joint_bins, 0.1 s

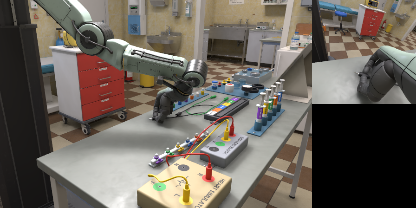R joints -32 39 41 30 -111 -103, 436 322 -3, -22 -28 -94, -82 57 2, 0, tips 23 41 128, 25 66 130, 8 53 77, -13 51 69. Torso joints 677. Base. Camera 1053 -318 375, -66 68 -33, 72 70 1

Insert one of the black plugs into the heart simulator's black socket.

128 126 135 129 128 132 0 128 128 128 128 128 128 128 128 128 128 129 127 128 128 128 128
